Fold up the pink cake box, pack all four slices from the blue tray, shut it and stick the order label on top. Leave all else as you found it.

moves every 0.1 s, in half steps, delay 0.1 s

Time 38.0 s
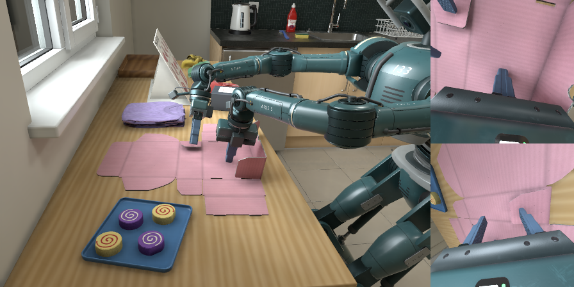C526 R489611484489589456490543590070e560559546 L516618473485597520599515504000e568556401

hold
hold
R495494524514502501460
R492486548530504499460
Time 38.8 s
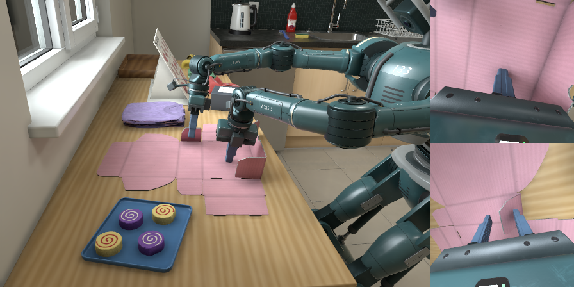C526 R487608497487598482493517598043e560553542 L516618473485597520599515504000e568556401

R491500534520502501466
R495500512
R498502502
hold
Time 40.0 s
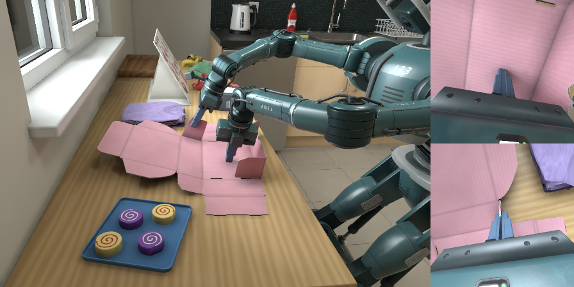C526 R490604506448585499496499600003e566542565 L516618473485597520599515504000e568557401

R544498500497498514500
R548506496
R550512490
R551522488
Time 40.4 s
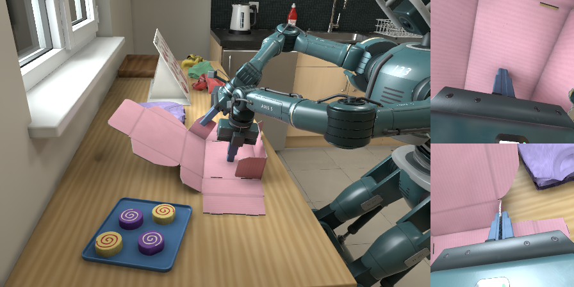C526 R497604508436577499498500600004e569541570 L517618474486597520599514503000e568557401

R549530488
R542536490
R536540490
R528542489
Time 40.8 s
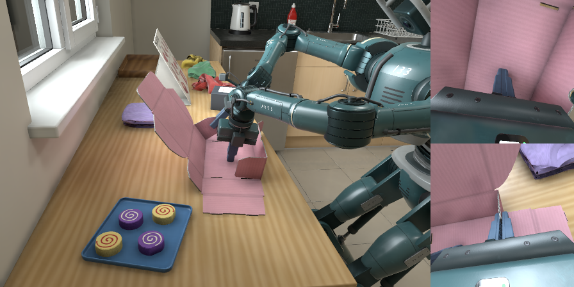C526 R505606508435576499498500600003e570542574 L517618474486597520599514503000e568557401

R522540491
R516536491
R508528490500494492500
hold
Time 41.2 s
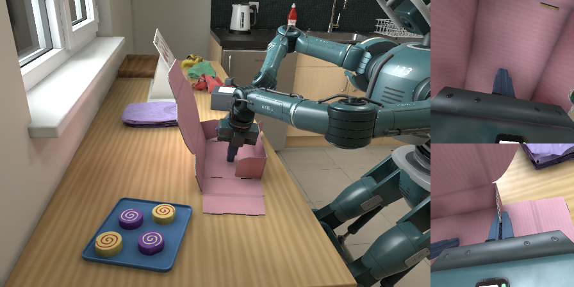C526 R509610508436577499498500600003e570543574 L517618474486597520599514504000e568557401

R502522492
hold
R502524492 L496510498
L496498498
R504528492 L496480496502492500500
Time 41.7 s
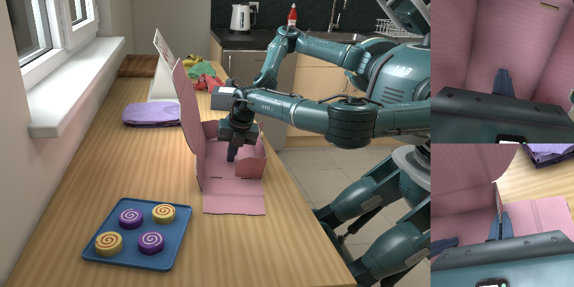C526 R509610508436577499498500600003e570543574 L517618474486597520599514504000e568557401

R506532492 L498460494506482498500
R510534496 L501440478514468495500e514468463
R508534496 L500428454522452491500e525468437
R506530496 L495430426529442487500
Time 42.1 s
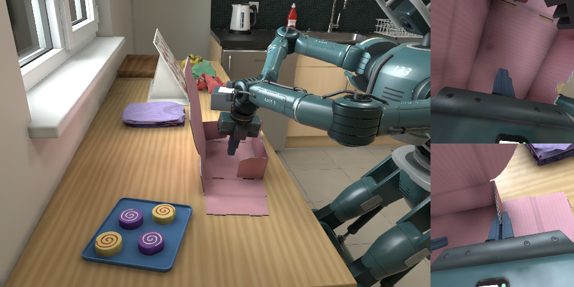C526 R510612507436577498497500600003e570544575 L517610472484596523598512518000e569553397

R506528498 L490442405533438485500
L485458395537438484500
L479470395539442480500
L468488403541448474500e547524442
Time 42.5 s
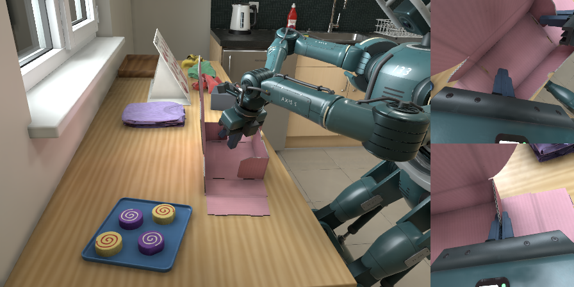C526 R511613507436577497496500600003e570545575 L515596452479590538579493561000e579552377

L456504410545450470500e534528461
L450516414547454470500e523538477
L448520416547456470500e513540489
L445536434539464476500e498538506
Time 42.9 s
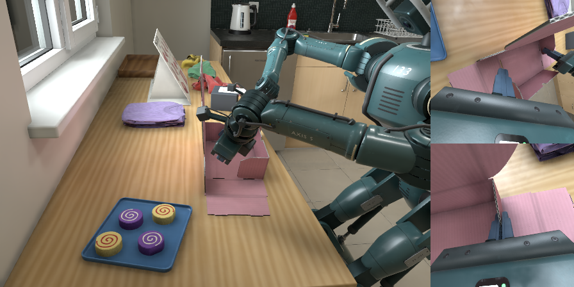C526 R511614507436577497496500600003e570545575 L506596430478576561542451576000e588560368

L442558463527476483500e479540529
L448564490514488491500
L460556504
L475538521
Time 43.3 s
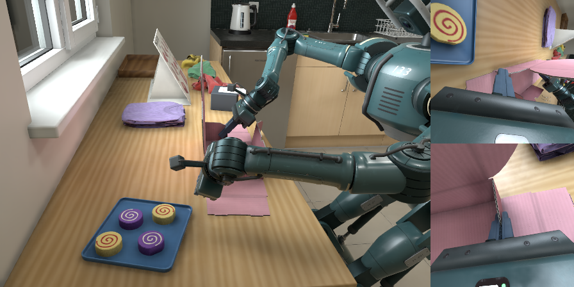C526 R511614507436577497496500600002e570545575 L496606423476567571524434571000e584567373

L488518542
L506506548496498500500
L526502541492496500500
L543500530486494501500
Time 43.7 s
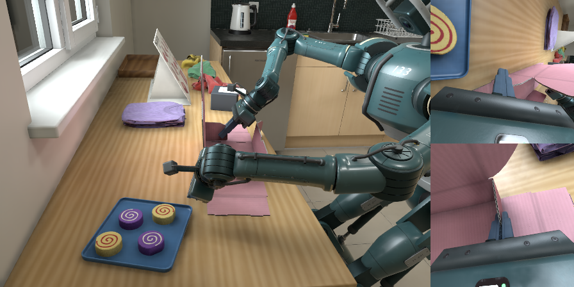C526 R511614507436577497496500600002e570545575 L494611431476567570524434571000e581569378

L553500532478492501500e526462461
L552502546472492499500
R500518498 L547506558468490497500
L537506562468490497500
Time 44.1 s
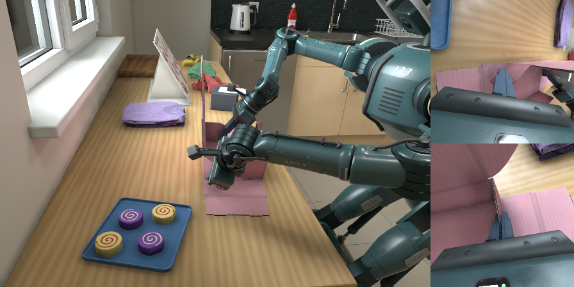C526 R511614507436577498496500600003e570545574 L504610437471577557520447582000e586562370

L525504561468490499500
L507502562466488499500
L493502562468488499500
L478502553474490499500
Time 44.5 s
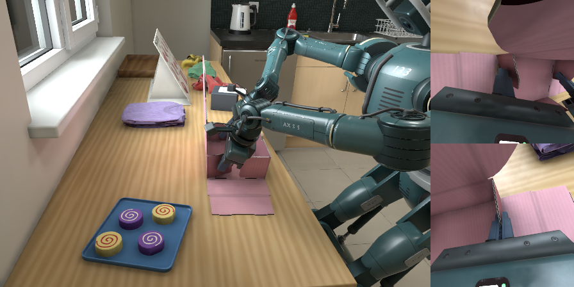C526 R511614507436577497496500600002e570545575 L509611450468589533511469594000e579552378

L462502538482494499500
L489500530490496500500e482484541
L543494524496498500500e502474502
L565472517500500500500
